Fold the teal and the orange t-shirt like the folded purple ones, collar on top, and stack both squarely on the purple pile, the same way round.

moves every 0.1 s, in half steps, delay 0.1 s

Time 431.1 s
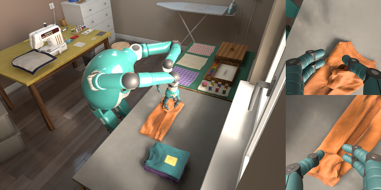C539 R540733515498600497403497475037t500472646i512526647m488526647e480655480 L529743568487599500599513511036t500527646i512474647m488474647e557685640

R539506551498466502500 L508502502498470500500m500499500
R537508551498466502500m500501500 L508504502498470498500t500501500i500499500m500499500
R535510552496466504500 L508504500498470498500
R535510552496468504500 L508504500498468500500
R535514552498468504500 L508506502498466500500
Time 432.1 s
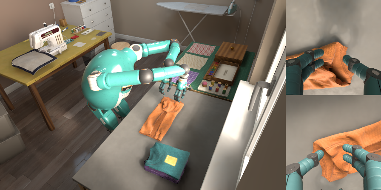C539 R559742543493599490435488425038t500472646i512527647m488527647e498672514 L533746568492599490575513565038t500528646i512473647m488472647e556686647

R525526542498474502500 L504510502498474502500e496496508
R518520530498482502500 L504508502498480500500
R510510516
R504506506500498500500 L500502502
hold
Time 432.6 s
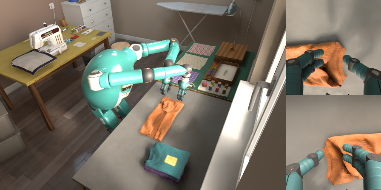C539 R563746550493599488447486417038t500472646i512527647m488527647e499680528 L534748569493599488564514575038t500528646i512473647m488472647e555685649

hold
R500506500 L500508502
R500516502498500500500 L500518504
R498528502 L500528506498500502500
R498534500498500502500 L502534506
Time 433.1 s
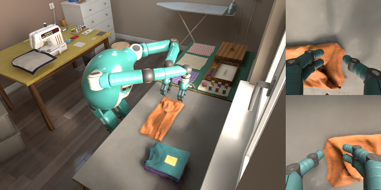C539 R563750551493599487447485417038t500472646i512527647m488527647e499682529 L534751570493599487564515575038t500528646i512473647m488472647e555687650

R500536500 L502536504
R500538502 L500536500
R500530500 L500530500
R500522500 L500522500
R500510498 L500510500
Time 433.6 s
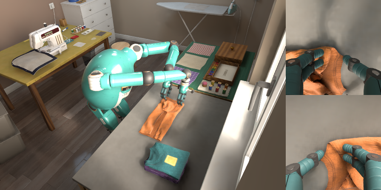C539 R563758551492599487447484417038t500472646i512527647m488527647e499687532 L534759570492599487564515575038t500528646i512473647m488472647e554691650

R500504500
Rt500499500
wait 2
R500504500 L500502500
R500506500 L500504500
Rt500498500
Lt500501500
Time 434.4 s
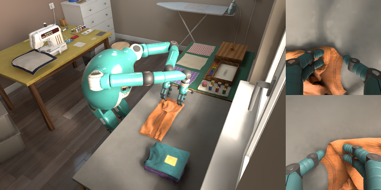C539 R563759551492599487447485417037t500473645i512527647m488527647e499688532 L534760570493599487564515575038t500528646i512473647m488472647e554692650

hold
Rt500497501
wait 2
R500504498498500500500i500499500 L500504498498500502500t500500499i500501500m500501500
R498506496t500503500i500496499m500497499 L498504498t500495499i500505499m500505499
R498506496496500502500t500510498i500490497m500491498 L498504498t500487496i500511497m500510497
R498506494t500513497i500489497m500489498 L498504496498500502500t500480493i500516495m500516495
R496506496t500517494i500486496m500486496 L498502496t500480493i500516495m500516495
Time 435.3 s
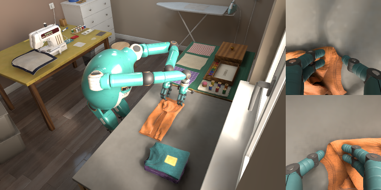C539 R563759550492599486447484417032t500475644i512523646m488524646e499688532 L534760570492599486564516575029t500523644i512477646m488477646e554692650

R496502496t500517494i500485496m500485496 Lt500485495i500513496m500513496
R498500496498500502500t500514495i500487496m500487496 L498500496498500500500t500491498i500509498m500509498
R498500496t500510497i500490497m500490497 L498502496t500494499i500507499m500507499
R498502498i500491498m500492498 L496502498498500502500t500497500i500505500m500505500
R498502496498500500500t500508498 Lt500496500i500505500m500504500
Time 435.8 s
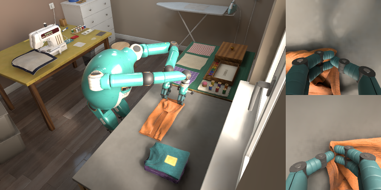C539 R562759549491598485447482417000t500493640i512509643m488509642e499689532 L533761569491598484564518575000t500503638i512494642m488495641e554693650

Rt500509497i500490497m500491498 L498500496498500502500m500504500
R498502496498500502500t500510496i500490497m500491497 L498502496t500494499i500506498m500505499
Rt500511495i500489496m500490496 L498502496t500493498i500507498m500506499
R498504496498500500500t500512495m500490496 L498502498498500500500t500492497i500509497m500507498
R498504496498500500500i500489495m500490496 L498502496t500491496i500510496m500508497
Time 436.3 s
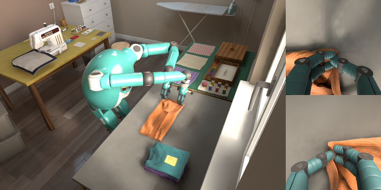C539 R562759548490598483447480417000t500493641i512507644m488507644e499689532 L533761568490598483564519575000t500501640i512495643m488497643e554693651

R498504496498500502500t500513494 Lt500490495i500511495m500509496
Ri500488495m500489496 L498504498
Lt500490495
Rm500489495 L500504500500500502500i500511495
Rt500514493i500487495m500489495
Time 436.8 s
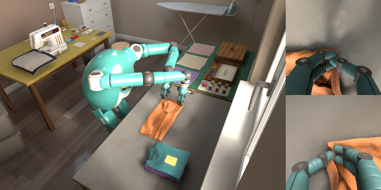C539 R561759548489598482447479418000t500493642i512507644m488507644e499689533 L532761568490598482564520574000t500500640i512496644m488498643e554693650

hold
Lm500509496
R500504498i500487494m500488495 Lt500490494i500512495
hold
L500502500
L500496500502500498500
L500488500
L500484500504500498500t500495498i500506497m500505498
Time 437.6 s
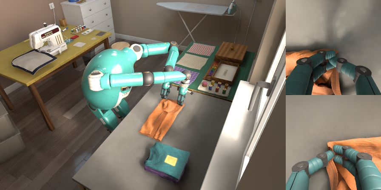C539 R561759548489598482447479418000t500493642i512506645m488506645e499689532 L532760568490598483564520574000t500500640i512498644m488499643e554693650

L502484500504500498500t500504503i500497501m500498501
L502490500t500510505i500492503m500493503
Lt500510505i500492503m500493503
L500500500i500494502
Lm500497501
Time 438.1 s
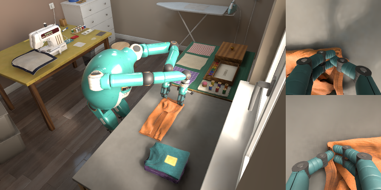C539 R561759548489598482447479418000t500493642i512506645m488506645e499689532 L533757568491598485564517575000t500504643i512494646m488494646e555691649

hold
hold
L500500500502500498500t500504500i500497500m500497500
L502498500i500496500m500496500
L502498500t500506500i500494500m500494500
L502498502502500500500t500503500i500496500m500496500
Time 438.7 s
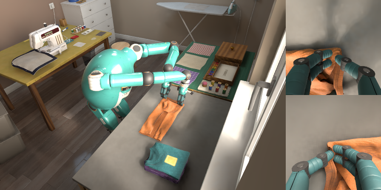C539 R561759548489598482447479418000t500493642i512506645m488506645e499689532 L533757568492599486564516575007t500513645i512488646m488488647e555691649

Lt500505500i500495500m500495500
L502498500502500498500i500496500m500496500
Lt500506500i500494500m500494500
L500498500502500500500t500504500i500496500m500496500
L500498502502500500500t500506500i500494500m500494500
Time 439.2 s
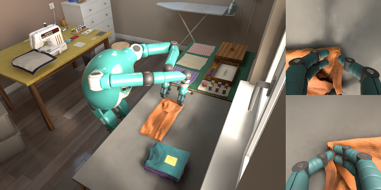C539 R561759548489598482447479418000t500493642i512506645m488506645e499689532 L533757568493599487564515575021t500520645i512481646m488481647e555691648

L502498502502500498500t500504500i500496500m500496500
Lt500505500i500494500m500494500
L502500500502500500500i500496500m500496500
L502498500502500500500t500505500i500494500m500494500
Lt500504500i500496500m500496500
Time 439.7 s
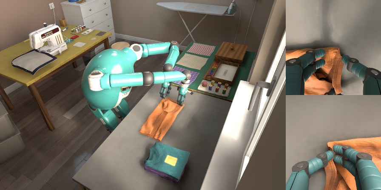C539 R561759548489598482447479418000t500493642i512506645m488506645e499689532 L533756569493599489564513575034t500526646i512475646m488475647e555691648

hold
L500500500
hold
hold
L494506494502490500500t500502500i500499500m500499500e504498488
L488512490502482502500
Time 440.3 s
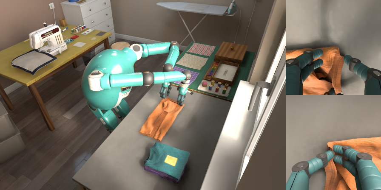C539 R561759548489598482447479418000t500493642i512506645m488506645e499689532 L533756568494599489562512577042t500530646i512471646m488471647e556690646

L490518490502486502500i500499500m500499500
L498524496i500499500
L502518500
hold
L500502500
